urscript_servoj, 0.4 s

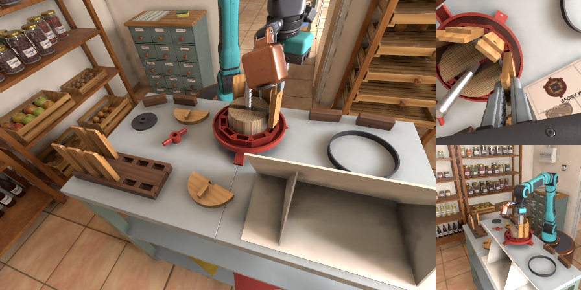R joints -3 8 85 0 87 46, 738 41 213, 0 0 -100, 67 74 0, 8. Camera 1179 -123 508, -68 0 -74, 11 99 -10
servoj([-0.0591, 0.1358, 1.4863, 0.0038, 1.5165, 0.7948])
rq_move(237)

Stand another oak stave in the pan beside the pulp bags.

servoj([-0.0589, 0.1330, 1.4921, -0.0002, 1.5147, 0.7957])
rq_move(255)
